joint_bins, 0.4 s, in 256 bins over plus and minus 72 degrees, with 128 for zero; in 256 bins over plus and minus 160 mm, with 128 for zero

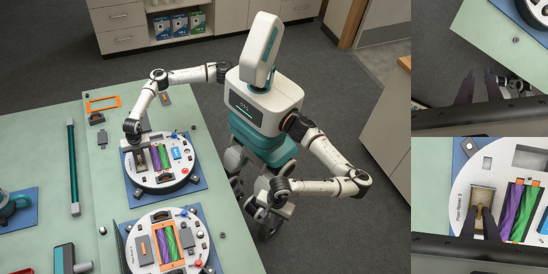R joints 88 35 -90 71 -91 89 -32, 570 -249 91, 0 0 -100, -92 39 0, 16. L joints 112 78 -97 110 100 -103 52, 382 399 208, 0 0 -100, 32 -95 0, 25. Torso joints 363. Base. Camera 948 705 1440, -41 -50 -77, -77 64 -1

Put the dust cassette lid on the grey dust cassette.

133 132 130 133 130 134 129 32 128 128 128 128 128 128 128 50 128 128 128 128
